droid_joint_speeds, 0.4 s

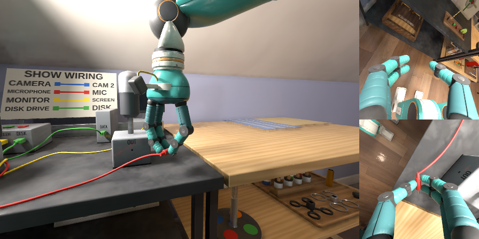R joints 139 62 -108 112 106 -66 37, 483 -121 840, 3 1 -100, 82 57 4, 6, tips 0 -13 145, 12 10 147, -12 10 147. L joints -24 27 -16 127 -6 -25 147, 237 236 547, 68 -18 -72, 23 -87 44, 40, tips 0 29 145, 12 -28 146, -12 -28 146. Torso joints 351. Base. Camera 177 -33 934, 93 -35 -12, -35 -94 0

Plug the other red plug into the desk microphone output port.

[-0.06, -0.21, 0.13, -0.15, 0.04, -0.06, -0.94, 1.00, 0.000, 0.000, 0.000, 0.000, 0.000, 0.000, 0.000, 0.000, 0.000, 0.00, 0.00, 0.00, 0.00, 0.00, 0.00, 0.00, 0.68, 0.000, 0.000, 0.000, 0.000, 0.000, 0.000, 0.000, 0.000, 0.000, 0.001, 0.000, 0.000, 0.000]
